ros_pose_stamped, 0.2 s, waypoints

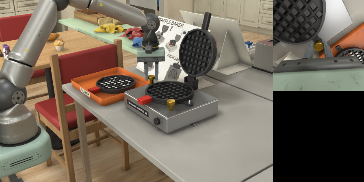R 590 -74 109, 0 0 -100, -82 58 0, 28. Camera -157 -1135 607, 49 78 -40, 83 -55 -4
pose: {position: {x: 0.5897, y: -0.0740, z: 0.1093}, orientation: {x: -0.461, y: 0.888, z: -0.001, w: 0.000}}
gripper: {position: 0.0283}

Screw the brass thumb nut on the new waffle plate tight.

gripper: {position: 0.0393}
